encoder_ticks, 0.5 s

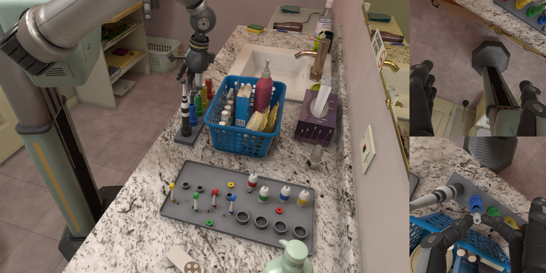R joints 124 17 -120 109 -62 34 73, 443 -64 164, -16 0 -99, -29 96 4, 9, tips 0 -15 144, 23 86 142, 0 11 146, -23 78 145. L joints 159 49 -107 140 -80 56 -91, 301 207 345, 0 0 -100, 0 -100 0, 126, tips 0 76 145, 23 -74 147, 0 -74 147, -23 -74 147. Torso joints 762. Base. Camera 432 -914 670, 5 76 -64, 100 -6 0
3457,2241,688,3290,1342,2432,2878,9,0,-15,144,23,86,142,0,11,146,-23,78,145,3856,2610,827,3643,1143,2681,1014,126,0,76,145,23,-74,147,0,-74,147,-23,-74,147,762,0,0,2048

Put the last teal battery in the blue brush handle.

3448,2248,687,3296,1347,2420,2885,0,0,-5,141,23,89,140,0,-2,140,-23,78,145,3856,2610,827,3642,1142,2681,1014,126,0,76,145,23,-74,147,0,-74,147,-23,-74,147,762,0,0,2048
